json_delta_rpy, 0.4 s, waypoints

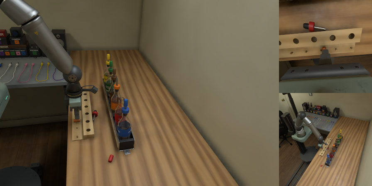R 476 -73 42, 0 -1 -100, 0 -100 1, 0. Base. Camera 516 -839 655, 27 80 -53, 96 -27 9

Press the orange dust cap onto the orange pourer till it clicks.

{"arm": {"position": {"x": 0.0, "y": -0.5, "z": -11.8}, "rotation": {"roll": 0.0, "pitch": -0.1, "yaw": 0.0}}, "base": {"forward": 0.0, "left": -0.1, "turn_left": 0.0}}
